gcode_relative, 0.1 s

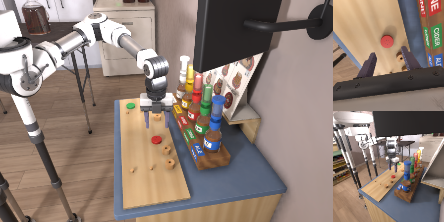R 663 25 94, 0 -1 -100, 100 1 0, 59. Base. Camera 674 -652 606, 3 83 -56, 100 -3 1

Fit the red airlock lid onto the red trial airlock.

G91 G1 X-0.6 Y0.7 Z-13.0
